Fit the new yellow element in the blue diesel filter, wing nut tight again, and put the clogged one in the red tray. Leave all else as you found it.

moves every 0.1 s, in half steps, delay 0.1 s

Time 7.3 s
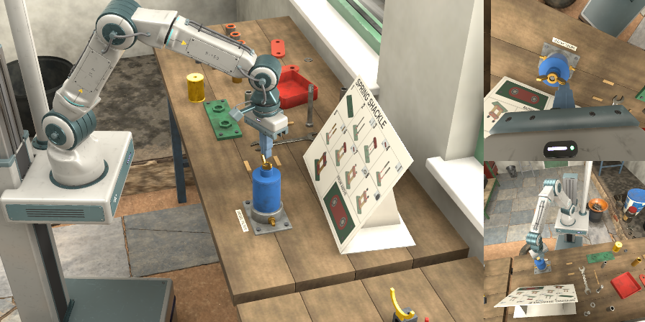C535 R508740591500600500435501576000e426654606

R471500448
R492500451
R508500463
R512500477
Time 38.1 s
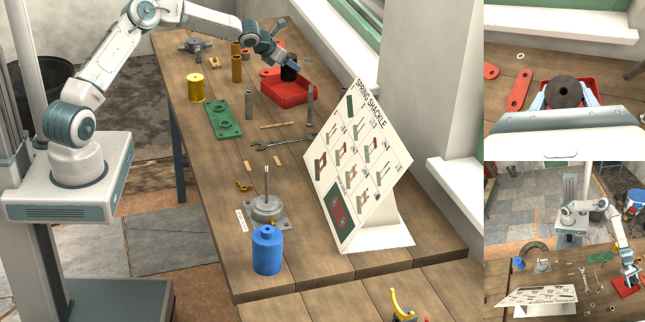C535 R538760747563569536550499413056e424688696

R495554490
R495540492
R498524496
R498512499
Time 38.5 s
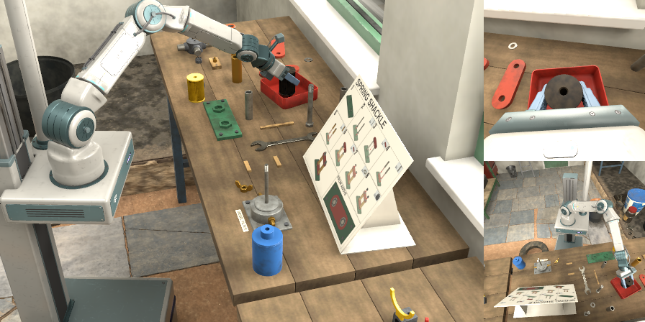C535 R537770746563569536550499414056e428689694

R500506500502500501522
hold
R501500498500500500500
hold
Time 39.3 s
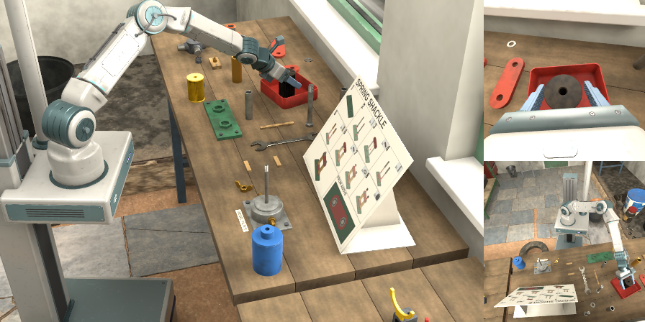C535 R537770746563569537551500414078e428689694

R483414497500492500500
R471406494499490502503e466440475
R451406489499486502500
R430416484499484502500
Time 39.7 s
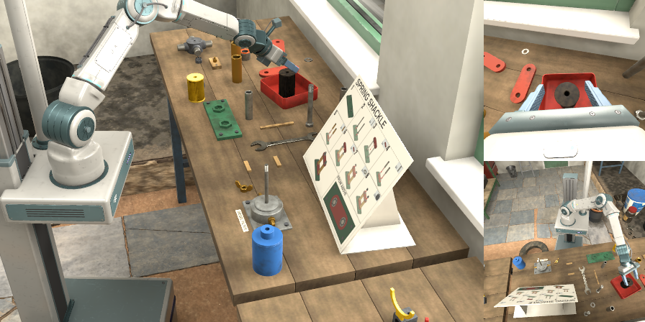C535 R531751744559569541557500418081e421676689

R412436480497482501500
R401454478496482502503
R395472477498482503500
R391484476498482503500
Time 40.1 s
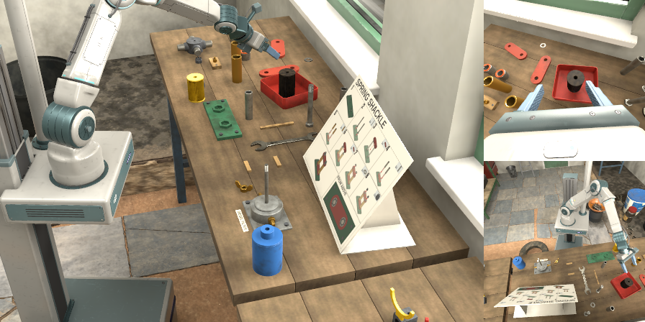C535 R510741740553570547567500426084e409660677

R390494474499484502500
R389502475499484502503
R390508474498484503500
R389512475498484503500
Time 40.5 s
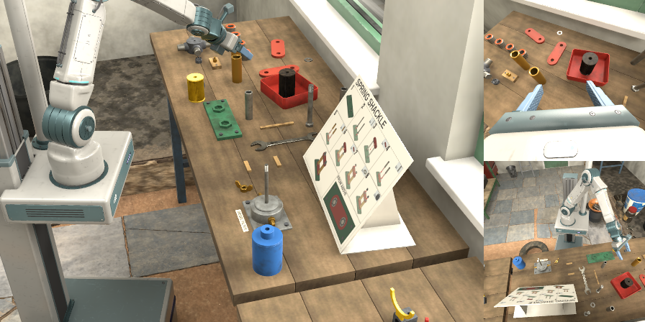C535 R490740736547571552575500433087e403651665

R388516477496484502500
R392520477497484501504e483476436
R402526481499484502500e485484451
R414532484498486503500e476490478
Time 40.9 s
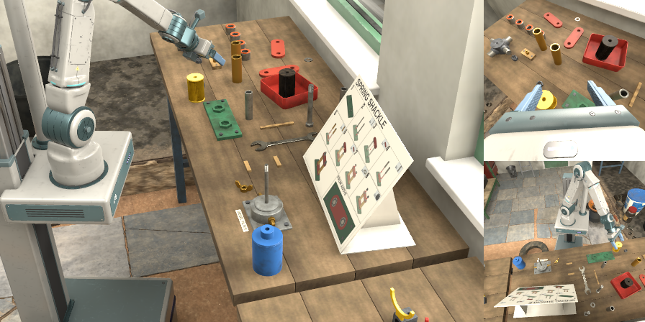C535 R467743731540572556582499443091e397645651

R421542495498484503500
R432556504499484502500
R455558505499488502500
R479550508498492499500
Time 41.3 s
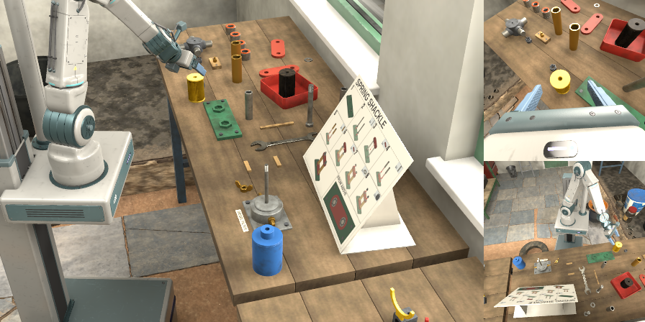C535 R452753730532573560588500452091e392644651

R495532509
R501516505500498500500
hold
hold
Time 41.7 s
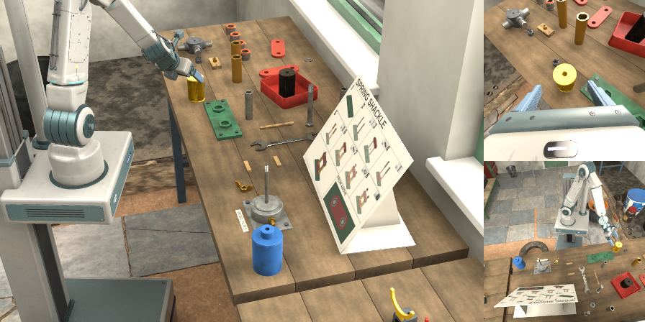C535 R450758731531574560589500454091e392646658

hold
R507514511
R513530524
R519544535
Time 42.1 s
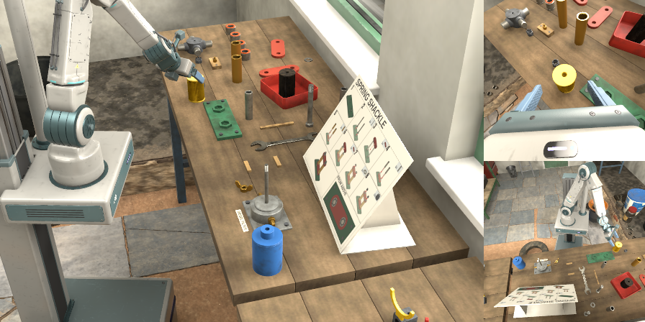C535 R451760733531574560589500454091e393647660

R520546537
R519544535e510536564
R517540534e508534556
R512530526e508528542
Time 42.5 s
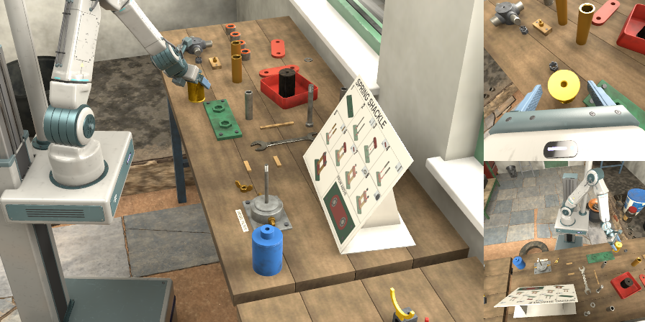C535 R455770740531574560589500454091e396654673

R510520515
R505508508
hold
R500500500
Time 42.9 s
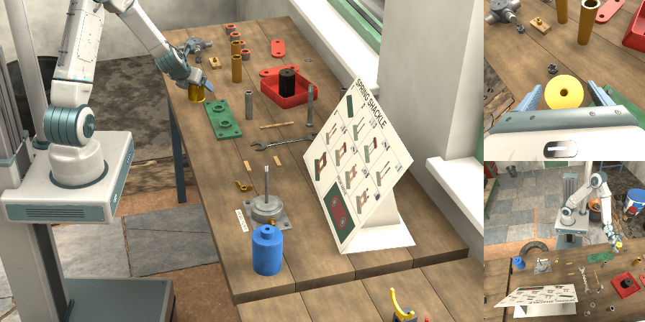C535 R457773744531574560589500454091e397658679

R501500498500500500462
hold
R500500500
hold
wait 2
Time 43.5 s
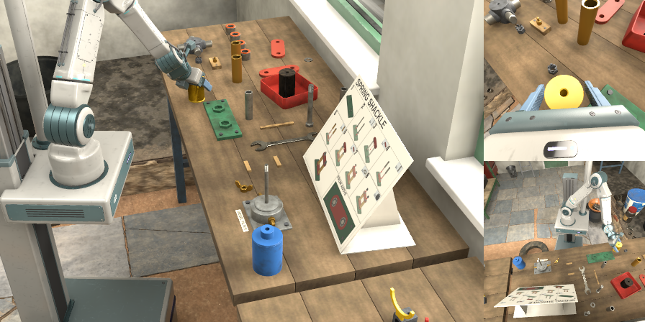C535 R457773744531574560589500454064e398658680

R500500500500500500497
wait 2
R501472498500502500500
R504444498500506500500
R511416490500510500500
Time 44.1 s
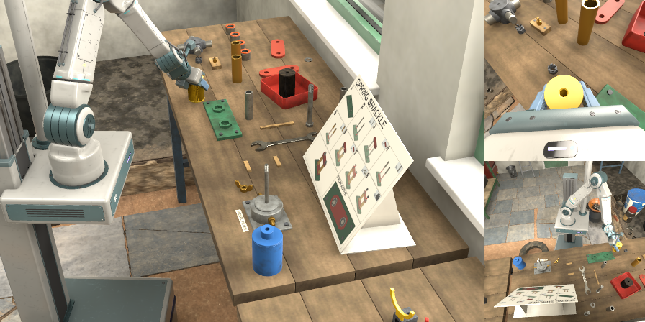C535 R457772744531574560589500454055e397657678

R518408485500514500500
R523426486500514500500
R520452486500510500500
R519468488500508500500
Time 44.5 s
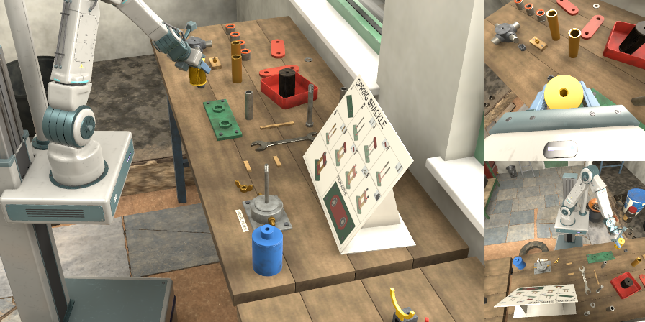C535 R461754741537574556584500445055e399648660

R517470487500508500500
R518470485500508500500
R524466484500508500500e536494447
R534460474502512501500
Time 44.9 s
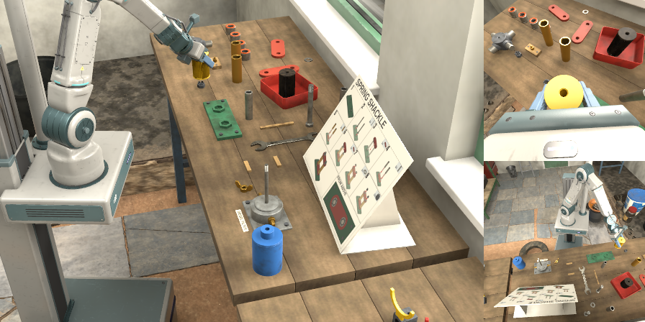C535 R464748739540574554581500441055e401646655

R545454464502516501500
R549452457500518500500
R562452447500520500500
R571454433500522500500
